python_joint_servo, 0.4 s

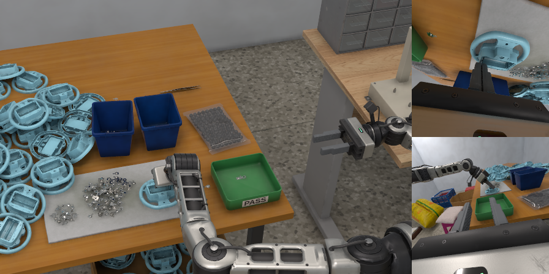R joints 63 24 -68 83 -34 37 -80, 489 103 134, 0 100 0, 100 0 0, 38. L joints 78 76 -79 84 80 -51 11, 557 486 45, 62 1 -79, -1 100 0, 1. Torso joints 217. Camera -650 806 1304, 71 -24 -66, -30 -95 3
right.servo_j([1.101, 0.413, -1.193, 1.453, -0.591, 0.642, -1.395])
right.gripper.move(0.038)
left.servo_j([1.367, 1.323, -1.387, 1.470, 1.404, -0.898, 0.194])
left.gripper.move(0.001)
torso.move(0.217)

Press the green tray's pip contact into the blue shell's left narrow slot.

right.servo_j([1.101, 0.412, -1.193, 1.452, -0.591, 0.642, -1.396])
left.servo_j([1.365, 1.322, -1.388, 1.469, 1.405, -0.898, 0.193])
left.gripper.move(0.000)
